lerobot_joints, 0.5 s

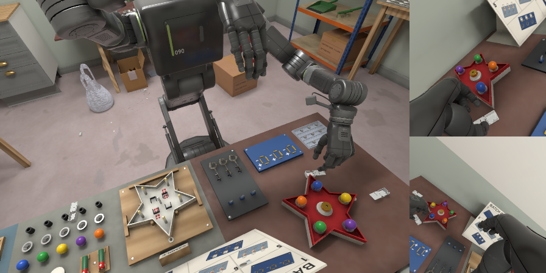R joints 122 14 -81 98 -97 97 -97, 436 28 1188, 0 0 -100, 100 0 0, 96, tips 15 -12 123, 21 106 124, 4 106 125, -13 107 122, -28 104 102. L joints 44 35 -28 82 59 -71 -1, 578 234 851, -8 -18 -98, -92 39 0, 18, tips 15 -24 124, 15 -70 126, 6 -44 74, -10 -40 66, -21 -39 60. Torso joints 281. Base. Camera 817 -205 1420, -65 20 -74, 37 93 -8
{"right_j1.pos": 121.8, "right_j2.pos": 14.2, "right_j3.pos": -81.4, "right_j4.pos": 97.7, "right_j5.pos": -97.0, "right_j6.pos": 97.4, "right_j7.pos": -97.5, "right_grip.pos": 100, "right_thumb_x.pos": 14.9, "right_thumb_y.pos": -12.0, "right_thumb_z.pos": 123.1, "right_index_x.pos": 21.1, "right_index_y.pos": 105.6, "right_index_z.pos": 124.2, "right_middle_x.pos": 3.9, "right_middle_y.pos": 106.3, "right_middle_z.pos": 125.3, "right_ring_x.pos": -12.6, "right_ring_y.pos": 106.7, "right_ring_z.pos": 121.6, "right_little_x.pos": -28.2, "right_little_y.pos": 104.4, "right_little_z.pos": 102.2, "left_j1.pos": 44.4, "left_j2.pos": 34.8, "left_j3.pos": -28.1, "left_j4.pos": 81.8, "left_j5.pos": 59.0, "left_j6.pos": -70.6, "left_j7.pos": -1.3, "left_grip.pos": 18, "left_thumb_x.pos": 14.8, "left_thumb_y.pos": -24.2, "left_thumb_z.pos": 124.3, "left_index_x.pos": 14.9, "left_index_y.pos": -69.5, "left_index_z.pos": 125.8, "left_middle_x.pos": 6.5, "left_middle_y.pos": -44.0, "left_middle_z.pos": 73.8, "left_ring_x.pos": -9.6, "left_ring_y.pos": -40.4, "left_ring_z.pos": 65.8, "left_little_x.pos": -21.3, "left_little_y.pos": -38.8, "left_little_z.pos": 59.6, "t1.pos": 280.6, "forward.pos": 0.0, "left.pos": 0.0, "turn_left.pos": 0.0}

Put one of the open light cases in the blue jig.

{"right_j1.pos": 121.8, "right_j2.pos": 14.2, "right_j3.pos": -81.4, "right_j4.pos": 97.7, "right_j5.pos": -97.0, "right_j6.pos": 97.4, "right_j7.pos": -97.5, "right_grip.pos": 100, "right_thumb_x.pos": 14.9, "right_thumb_y.pos": -12.0, "right_thumb_z.pos": 123.1, "right_index_x.pos": 21.1, "right_index_y.pos": 105.6, "right_index_z.pos": 124.3, "right_middle_x.pos": 3.9, "right_middle_y.pos": 106.3, "right_middle_z.pos": 125.3, "right_ring_x.pos": -12.6, "right_ring_y.pos": 106.7, "right_ring_z.pos": 121.6, "right_little_x.pos": -28.2, "right_little_y.pos": 104.3, "right_little_z.pos": 102.2, "left_j1.pos": 43.1, "left_j2.pos": 34.0, "left_j3.pos": -28.1, "left_j4.pos": 80.3, "left_j5.pos": 56.7, "left_j6.pos": -68.0, "left_j7.pos": 0.7, "left_grip.pos": 18, "left_thumb_x.pos": 14.8, "left_thumb_y.pos": -24.3, "left_thumb_z.pos": 124.3, "left_index_x.pos": 14.8, "left_index_y.pos": -69.7, "left_index_z.pos": 125.7, "left_middle_x.pos": 6.4, "left_middle_y.pos": -43.9, "left_middle_z.pos": 73.2, "left_ring_x.pos": -9.6, "left_ring_y.pos": -40.4, "left_ring_z.pos": 65.9, "left_little_x.pos": -20.9, "left_little_y.pos": -38.9, "left_little_z.pos": 59.1, "t1.pos": 280.6, "forward.pos": 0.1, "left.pos": -0.1, "turn_left.pos": 0.0}
